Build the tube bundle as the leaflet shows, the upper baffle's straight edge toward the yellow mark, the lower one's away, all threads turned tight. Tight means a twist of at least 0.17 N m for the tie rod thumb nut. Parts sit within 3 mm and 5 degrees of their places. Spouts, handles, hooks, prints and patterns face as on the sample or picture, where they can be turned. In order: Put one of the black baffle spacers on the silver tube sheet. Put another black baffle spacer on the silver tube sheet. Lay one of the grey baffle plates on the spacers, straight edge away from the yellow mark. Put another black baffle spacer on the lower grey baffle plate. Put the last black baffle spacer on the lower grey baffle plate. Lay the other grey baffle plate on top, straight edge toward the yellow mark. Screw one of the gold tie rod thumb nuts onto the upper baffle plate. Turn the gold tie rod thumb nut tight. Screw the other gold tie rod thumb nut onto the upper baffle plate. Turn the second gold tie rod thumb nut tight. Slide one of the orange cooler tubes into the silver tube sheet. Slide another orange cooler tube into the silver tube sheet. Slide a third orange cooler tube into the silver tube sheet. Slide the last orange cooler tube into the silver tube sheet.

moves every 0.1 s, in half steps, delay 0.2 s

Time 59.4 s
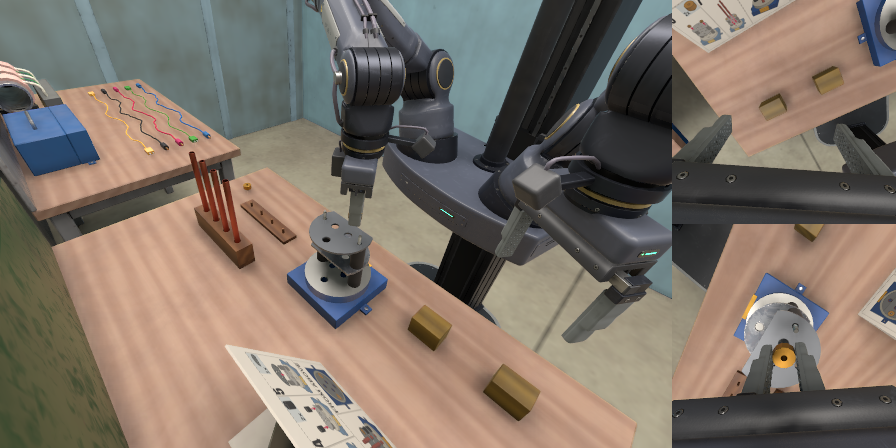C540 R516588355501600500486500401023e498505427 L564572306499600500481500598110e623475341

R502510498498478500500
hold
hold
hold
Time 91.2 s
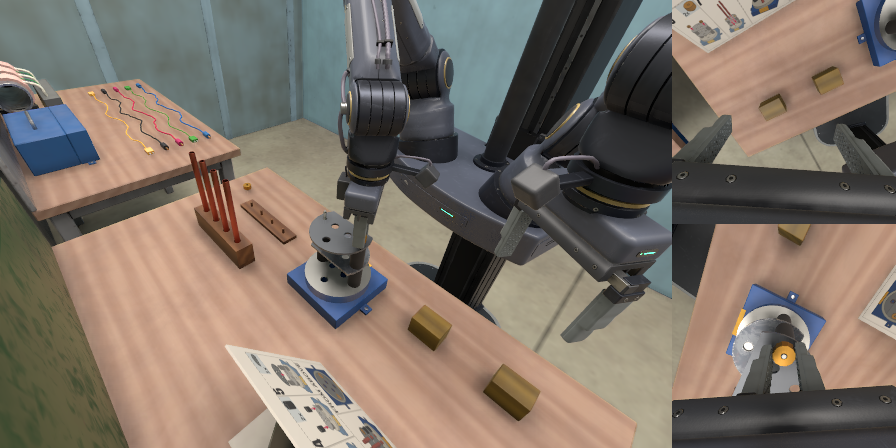C540 R518597352500600499465500406023e513496418 L564572306499600500481500598110e623475341

R499500504502612500500
R501500504502614500500
R501500504502614500500
R501500504502612498500
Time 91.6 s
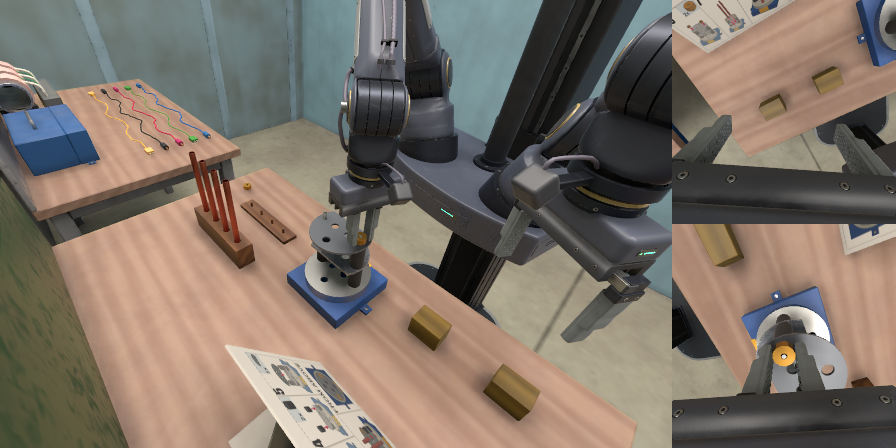C540 R518597352500600499403500474023e522491415 L563572306499600500481500598110e623475341

R501500504502612498500
R501500504502614498500
R501500504500612498500
R501500504500612498500
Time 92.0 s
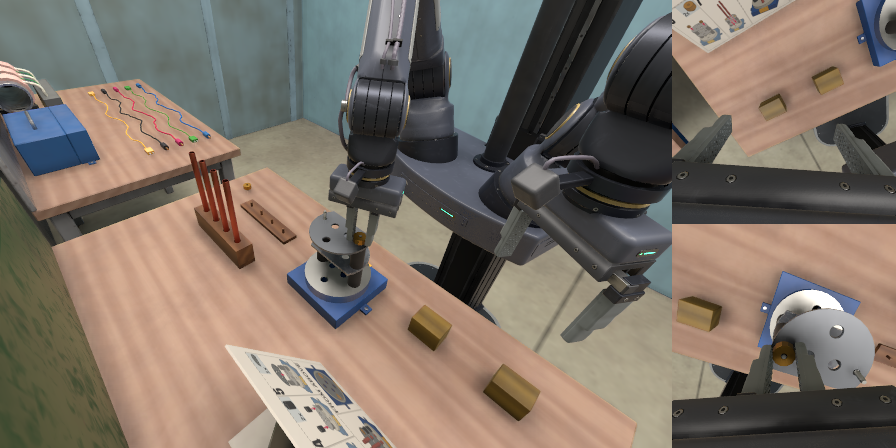C540 R518597352500600500411500545023e528489413 L563572306499600500481500598110e623475341

R501500504500610498500
R501500504500614500500
R502500502500614500500
R502500502500612500500
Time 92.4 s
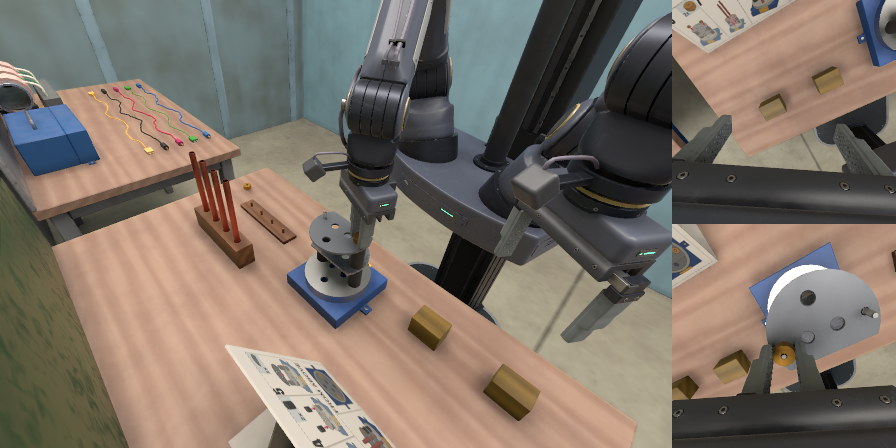C540 R518597352500600500474500596023e537488409 L563572306499600500481500598110e623475341

R502500502500612500500
R502500502500612500500
R502500502500612500500
R502500502500610500500
